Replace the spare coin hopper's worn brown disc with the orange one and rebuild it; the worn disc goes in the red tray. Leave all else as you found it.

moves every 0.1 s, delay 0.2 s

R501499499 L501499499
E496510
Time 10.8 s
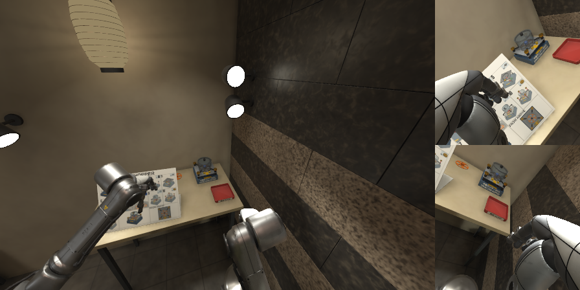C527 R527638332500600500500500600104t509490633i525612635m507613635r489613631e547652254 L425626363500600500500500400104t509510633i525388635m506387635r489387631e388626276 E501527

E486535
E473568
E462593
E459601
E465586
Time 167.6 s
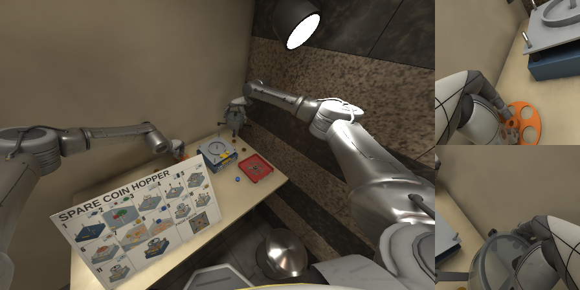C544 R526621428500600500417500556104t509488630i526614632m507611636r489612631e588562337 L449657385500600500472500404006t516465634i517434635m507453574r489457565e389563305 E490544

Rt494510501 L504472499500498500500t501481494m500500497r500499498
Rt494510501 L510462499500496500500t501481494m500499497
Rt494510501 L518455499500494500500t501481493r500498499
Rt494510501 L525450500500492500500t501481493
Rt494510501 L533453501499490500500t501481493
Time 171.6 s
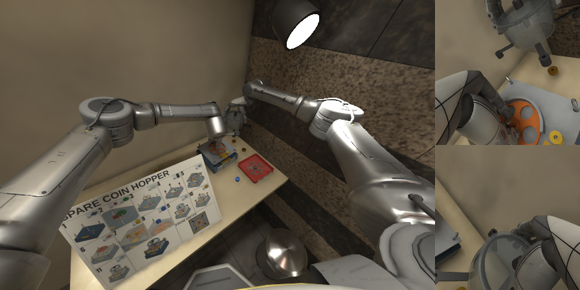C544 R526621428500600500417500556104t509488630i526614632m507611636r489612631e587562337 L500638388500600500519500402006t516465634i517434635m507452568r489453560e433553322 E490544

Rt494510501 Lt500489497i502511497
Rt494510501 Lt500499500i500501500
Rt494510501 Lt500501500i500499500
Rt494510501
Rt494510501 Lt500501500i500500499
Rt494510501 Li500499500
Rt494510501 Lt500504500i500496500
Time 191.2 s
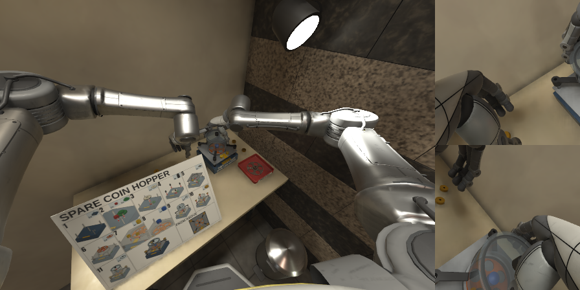C544 R500625388502600498418503557104t509488630i526614632m507611636r489612631e598566333 L464621362500600500563500422041t514477634i525421635m506420635r489418631e405536314 E490544

R499501498t494510501
R500501498t494510501
R500502499t494510501
R500503499t494510501
R499504499t494510501
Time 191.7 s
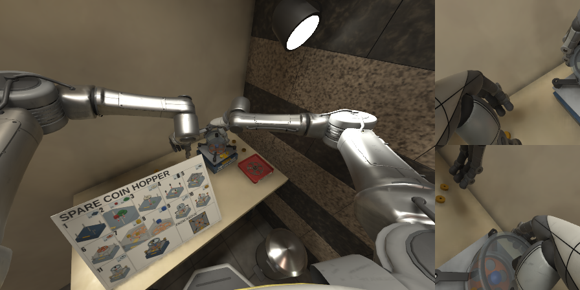C544 R500627388502600498418503557104t509488630i526614632m507611636r489612631e597567333 L464621362500600500563500422045t514480634i525419635m506419635r489418631e405536314 E490544

R499503499t494510501
R499503498t494510501
R500502498t494510501
Rt494510501
Rt494510501
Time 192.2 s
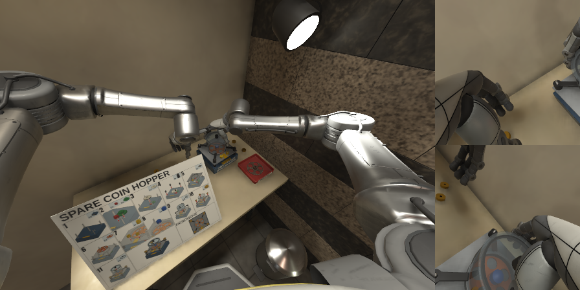C544 R500629388502600498418503557104t509488630i526614632m507611636r489612631e597569333 L464621362500600500563500422045t514480634i525419635m506419635r489418631e405536314 E490544

Rt494510501
Rt494510501
Rt497506501i499493502m500494501 L497501499500501500500
Rt500501500i500499500m500499500 L492503499500502500500
Rt500499500i500501500m500501500r500501500 L487507498500503500500
R499499499t500499499m500500499 L482510498500504499500
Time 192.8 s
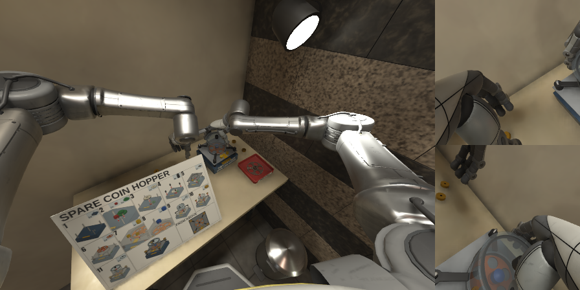C544 R500630388502600498418502557104t509487630i526616631m507612636r489612631e597569332 L462622362500600500562500421045t514480634i525419635m506419635r489418631e403537314 E490544

Rt500499499i500500499m500501499r500502499 L476513498500505499500
Rt500499499i500499499r500502499 L472516499500506500500
R499497498t499496499i500504497m500505498r500505497 L470517498500506500500
R500494498t499489497i499511494m500512493r500510494 L469518498500506500500
R500488499t498488496i499514491m500516489r500514491 L469517498500507500500
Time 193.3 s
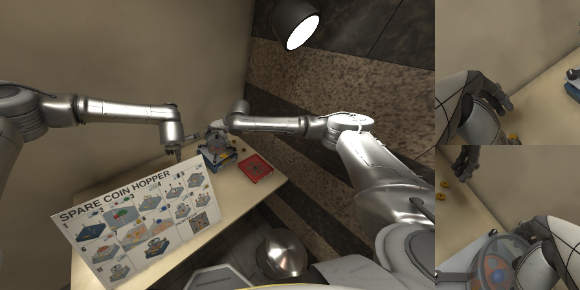C544 R500630388502600498418503557104t508485629i526616630m507613635r489615631e597569333 L452629362500600500555500416045t514480634i525419635m506419635r489418631e395539310 E490544

R500480499t499491497i499510494m499512491r500512492 L470518498500507500500
R500473499 L469518499501507500500
R500470499t500498499i500501500 L469518499501507500500
R501474499500498500500i500499501r500501499 L470517498500506500500
R502486500500493500500 L470517498500506500500
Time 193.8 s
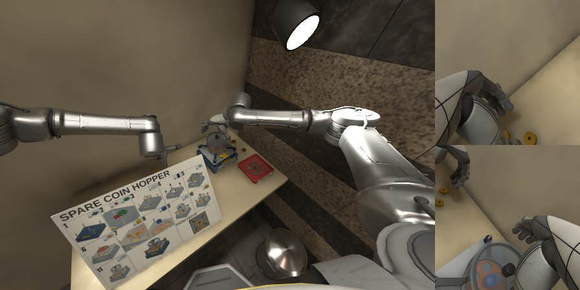C544 R500621388502600499418502557104t507472625i525631622m506630624r489630621e598565333 L435639362500600500544500410045t514480634i525419635m506419635r489418631e383542302 E490544

R503496502500488500500 L473516499500506500500
R504499504500483501500 L478515499500505500500
R506499504500479501500 L485513499501503500500
R508499504500477500500 L492511499501502500500
R507499504500476500500 L497508499
